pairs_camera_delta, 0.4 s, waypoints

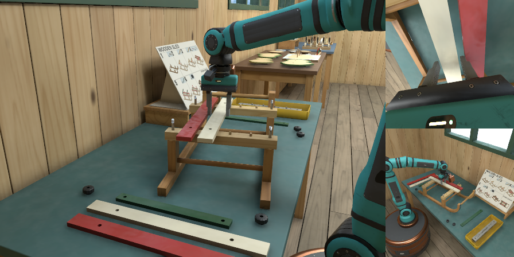R 85 -54 1094, 0 95 33, -97 -8 22, 49. Camera 482, 0 -95 -33

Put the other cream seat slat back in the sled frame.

position x=-21 y=-15 z=-65 rotation rx=+0.0 ry=-6.0 rz=-2.1
